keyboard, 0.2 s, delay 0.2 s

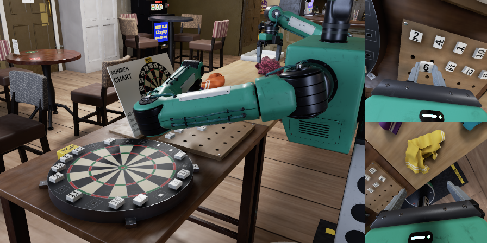R 416 291 1577, 0 100 -1, 86 0 50, 110. L 40 478 1221, 0 100 0, 45 0 89, 33. Base. Camera 545, 1 37 93, 100 -2 0

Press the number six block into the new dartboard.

L> a30 r1 s31 e1 x33
